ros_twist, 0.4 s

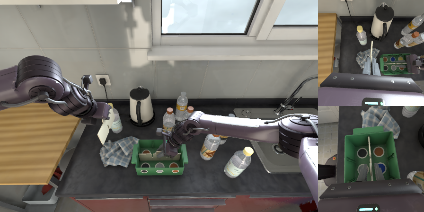R 491 -1 864, 0 51 -86, 100 1 0, 20. L 508 214 1117, 50 -5 -87, -10 -100 0, 3. Base. Head 0 44. Camera 139 1 1527, 72 0 -69, 0 -100 0

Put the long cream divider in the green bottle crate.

right_twist: {linear: {x: 0.000, y: -0.015, z: 0.115}, angular: {x: -0.01, y: 0.00, z: -0.12}}
right_gripper: {position: 0.050}
left_twist: {linear: {x: 0.000, y: 0.000, z: 0.000}, angular: {x: 0.00, y: 0.00, z: 0.00}}
left_gripper: {position: 0.000}
cmd_vel: {linear: {x: 0.000, y: 0.000}, angular: {z: 0.000}}
head: {pan: 0.00, tilt: 0.00}
